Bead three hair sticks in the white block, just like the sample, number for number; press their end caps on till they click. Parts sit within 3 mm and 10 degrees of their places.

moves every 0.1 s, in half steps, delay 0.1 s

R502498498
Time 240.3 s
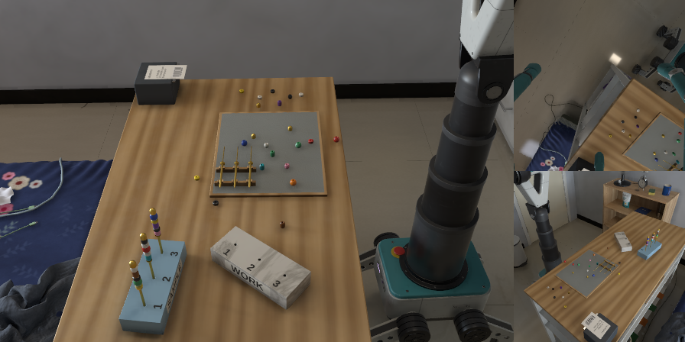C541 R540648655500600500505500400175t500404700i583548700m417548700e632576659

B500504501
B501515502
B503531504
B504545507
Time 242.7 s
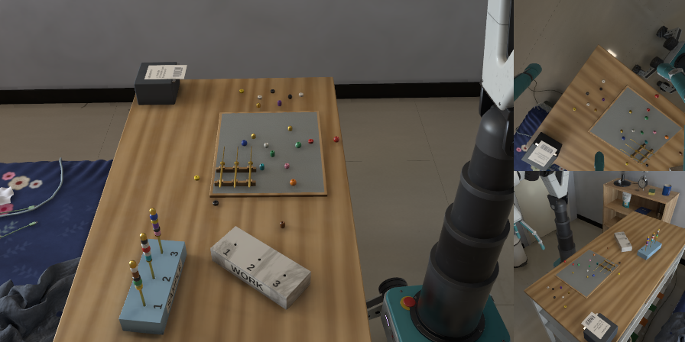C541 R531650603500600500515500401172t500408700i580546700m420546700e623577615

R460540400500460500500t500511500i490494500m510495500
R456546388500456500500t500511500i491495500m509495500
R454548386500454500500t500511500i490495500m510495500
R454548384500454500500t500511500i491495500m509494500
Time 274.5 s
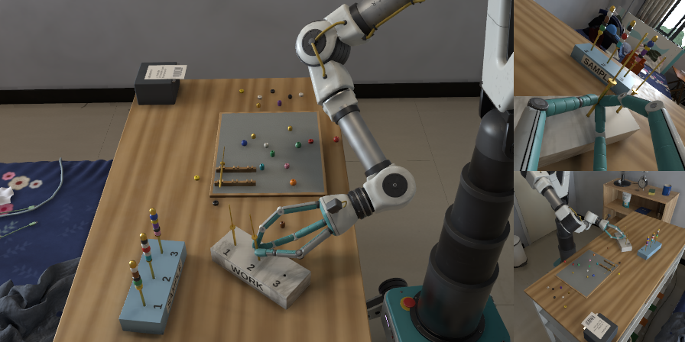C541 R496714433410538479477500597002t500491699i504505699m494505699e533652527

R500500500508500470500
R500500498508500470500t500506498i495495498m505496498
R498500498506500474500
R498500498504500478500
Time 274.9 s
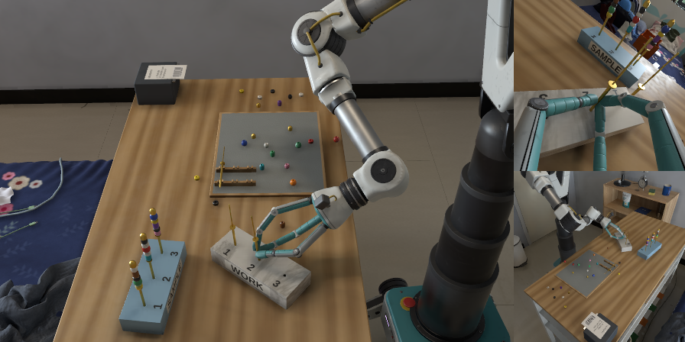C541 R496715434418554481478500597002t500491699i505505699m495504699e530648529

R500500498504500486500
R500498498
hold
hold
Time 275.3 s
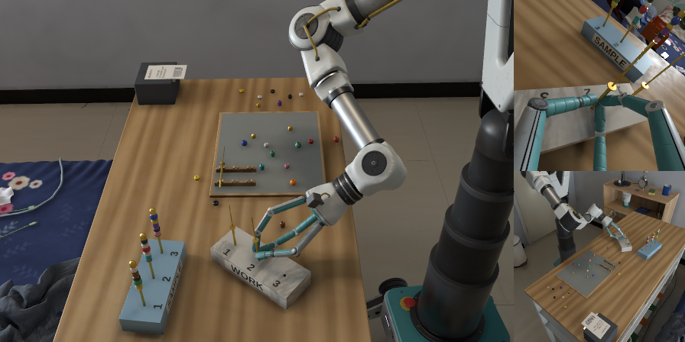C541 R496715434421559482477500597002t500491699i505505699m495504699e529647530

Rt500505499i496496498m503497499
Rt500502500i499499500m501499500
Rt500499500i501500500m499500500
Ri501501500m499501500
Rt500498500i502501500m498501500
Rt500498500i502501500m498501500
Rt500497500i502501500m498501500
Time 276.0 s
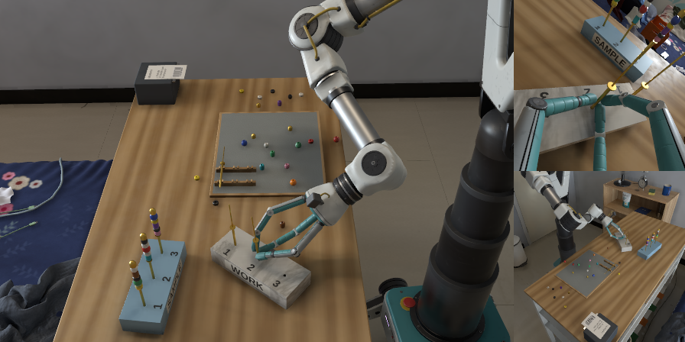C541 R496716434421559482478500597006t500489700i506506699m493505699e529647530

Ri502501500
Rt500500499i503501500m498501500
Rt500501500i503500500
R506496498m498500500
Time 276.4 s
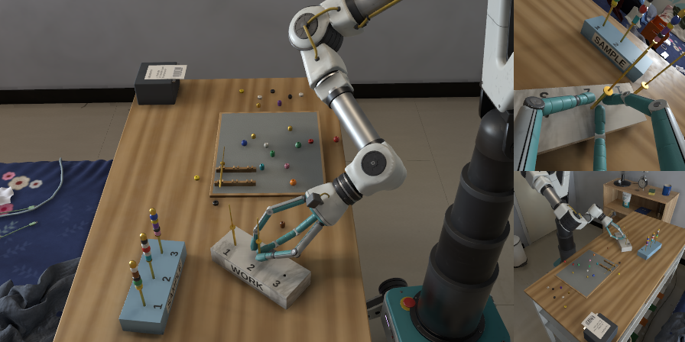C541 R496716434421559482478500597011t500487699i509507699m491506699e529647530

R524488504
R544478508
R546468514
R534462516
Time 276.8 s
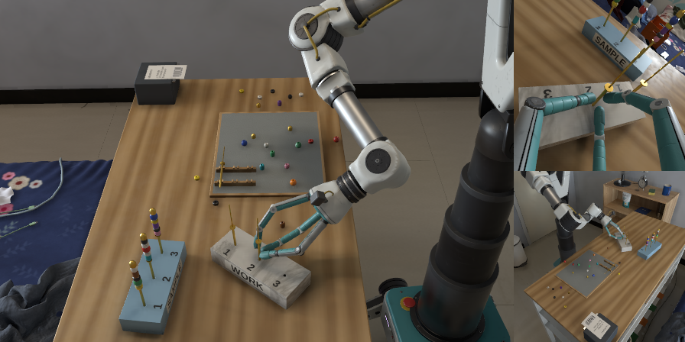C541 R500713435422559482477500597012t500488700i511507699m489506699e530648531

R510470524498504500500
R494480532496510496500
R486492532492520490500
R486494528490530486500
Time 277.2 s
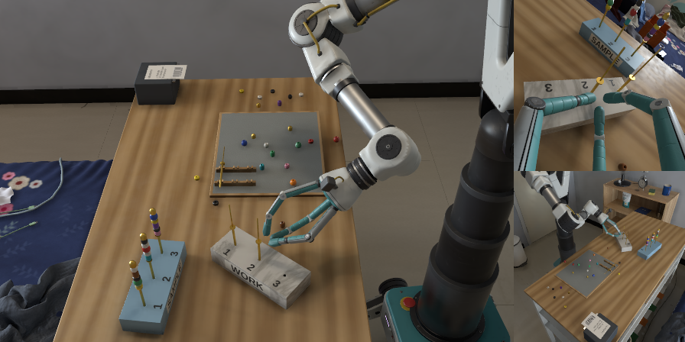C541 R502709439422560483480502598012t500488700i511507699m489506699e530646535

R484498528486536482500
R482498534486540482500
R478500542484540480500
R474500548484540480500
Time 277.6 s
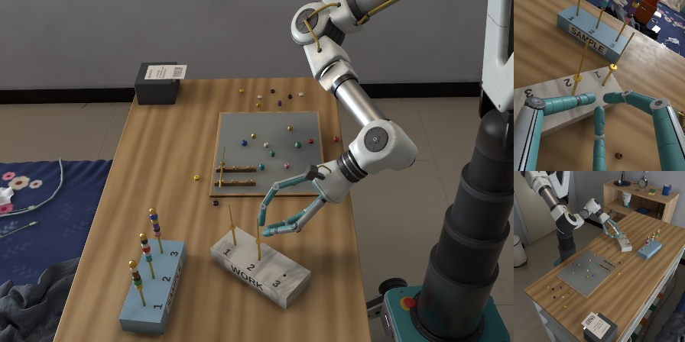C541 R499709446426567494502511599012t500488700i511507699m489506699e532649537

R472500552484540480500
R472502552484540480500
R472500552484542480500
R472500552484542480500
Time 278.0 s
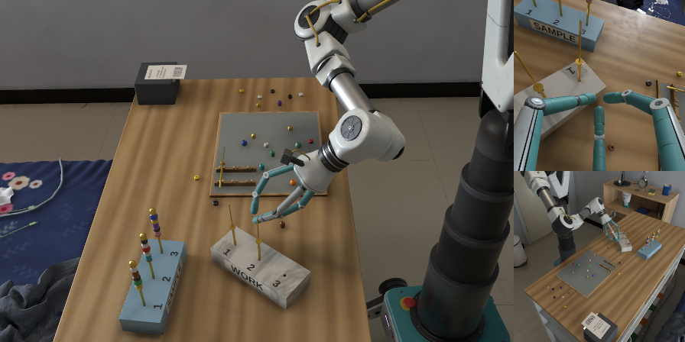C541 R494710456435576504527519594012t500488700i511507699m489506699e534650543

R472500554484540480500
R472502554486540480500
R470500554486540482500
R470500554484540480500
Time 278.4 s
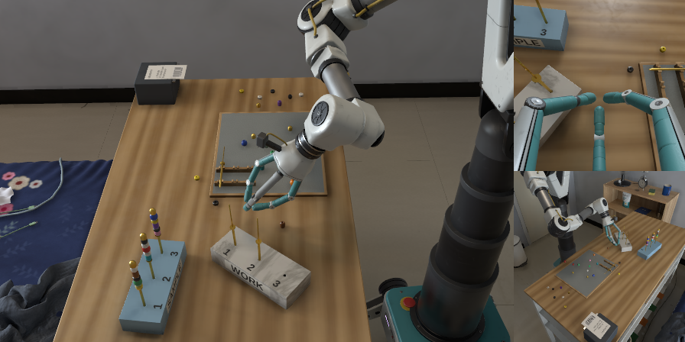C541 R490711466447584511552523582012t500488700i511507699m489506699e536650549

R470502554484540480500
R470502556484540480500
R470502556484540480500
R470500554484540480500
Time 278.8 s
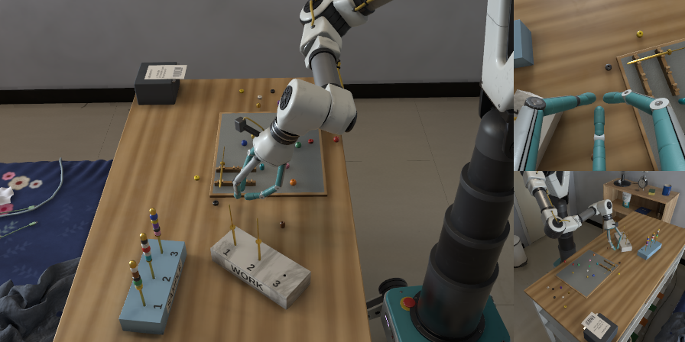C541 R485713476460591513573522565012t500488700i511507699m489506699e537649555

R470500556484540480500
R470500556484540480500
R470502558484540480500
R470502556484540480500
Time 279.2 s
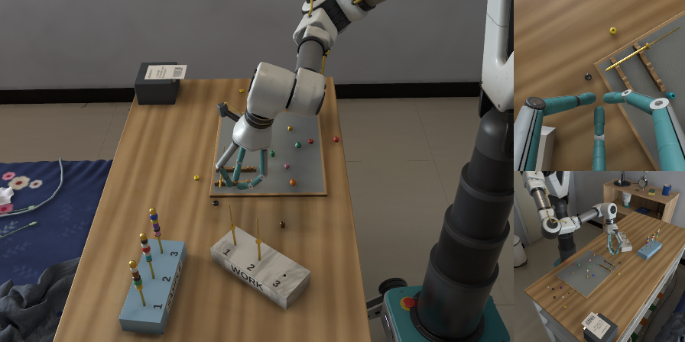C541 R481714486475596512588518543012t500488700i511507699m489506699e539647560

R472502554484540480500
R474502552486540480500
R478500544486540480500
R482500536486538482500
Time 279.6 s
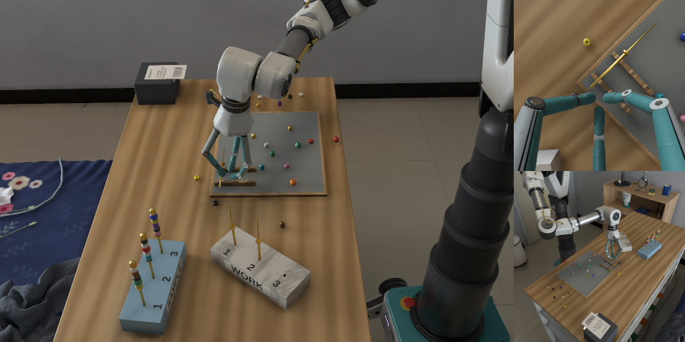C541 R477715495489599507598509519012t500488700i511507699m489506699e540646563

R486500526486532484500
R490500518490526488500
R492502518494516492500
R490504522
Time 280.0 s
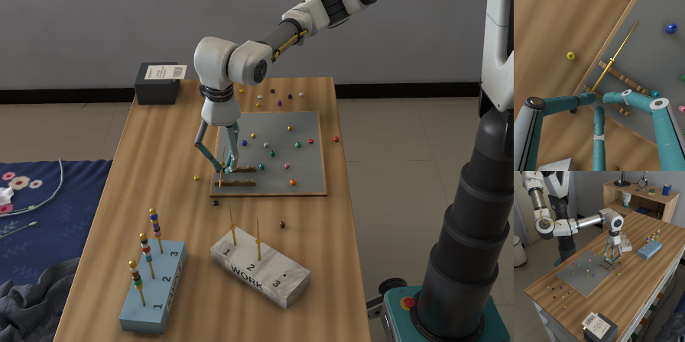C541 R475715499499600500600501500012t500488700i511507699m489506699e540646564

R490512524
R492518524
R496516514
hold
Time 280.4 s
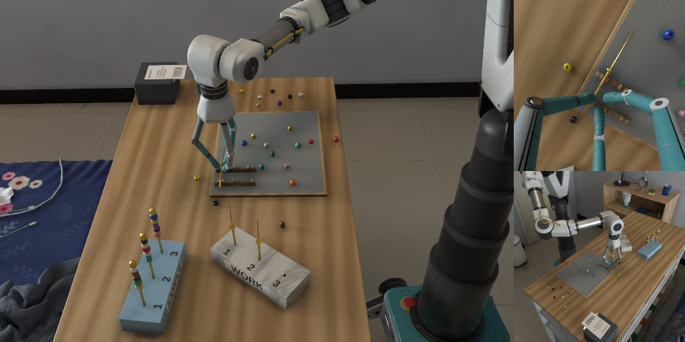C541 R473718504501600500600499498012t500488700i511507699m489506699e541646565

hold
hold
R502512498
R500524500
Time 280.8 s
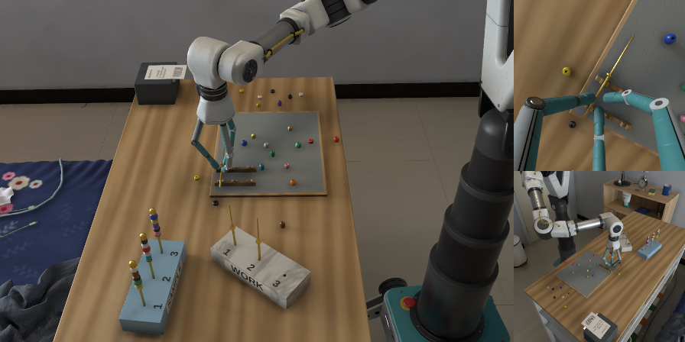C541 R472719504500600500600500498012t500488700i511507699m489506699e541646565

R500532498
R500528498
R502518498
hold
